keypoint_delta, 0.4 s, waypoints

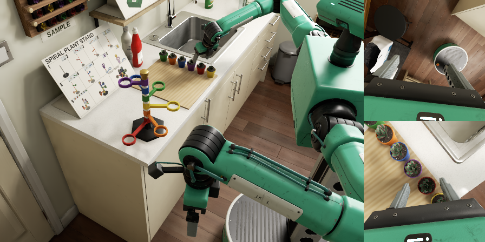R 124 882 1415, -20 92 34, 86 1 50, 68. L 49 644 385, 0 100 0, 18 0 98, 110. Base. Camera 979, 2 69 73, 100 -3 0

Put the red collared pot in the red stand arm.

R503540498 L500500500 B500500500
